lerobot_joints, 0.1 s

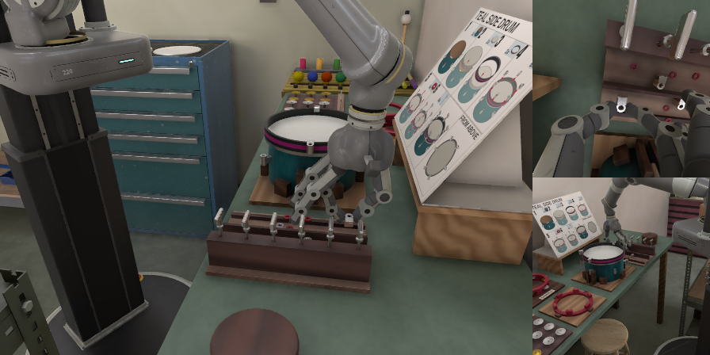R joints -47 70 -43 77 31 67 116, 654 219 63, -6 -4 -100, -78 -62 7, 10, tips 0 -18 176, 30 101 173, 0 15 178, -30 101 173. Torso joints 891. Base. Camera 954 -342 468, -59 65 -47, 75 66 -2
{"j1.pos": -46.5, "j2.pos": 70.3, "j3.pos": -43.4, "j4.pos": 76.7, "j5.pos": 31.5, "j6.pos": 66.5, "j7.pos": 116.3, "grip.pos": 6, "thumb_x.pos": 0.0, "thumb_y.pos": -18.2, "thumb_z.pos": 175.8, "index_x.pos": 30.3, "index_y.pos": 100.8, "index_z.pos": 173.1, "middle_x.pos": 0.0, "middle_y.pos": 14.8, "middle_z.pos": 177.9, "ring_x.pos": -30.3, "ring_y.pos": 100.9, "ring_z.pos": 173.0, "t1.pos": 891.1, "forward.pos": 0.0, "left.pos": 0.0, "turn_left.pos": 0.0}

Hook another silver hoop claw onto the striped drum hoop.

{"j1.pos": -46.8, "j2.pos": 69.5, "j3.pos": -43.3, "j4.pos": 77.6, "j5.pos": 31.1, "j6.pos": 66.3, "j7.pos": 115.4, "grip.pos": 0, "thumb_x.pos": 0.0, "thumb_y.pos": -13.7, "thumb_z.pos": 174.1, "index_x.pos": 30.3, "index_y.pos": 101.0, "index_z.pos": 173.0, "middle_x.pos": 0.0, "middle_y.pos": 8.6, "middle_z.pos": 175.7, "ring_x.pos": -30.3, "ring_y.pos": 99.9, "ring_z.pos": 174.0, "t1.pos": 891.1, "forward.pos": -0.1, "left.pos": 0.0, "turn_left.pos": 0.0}
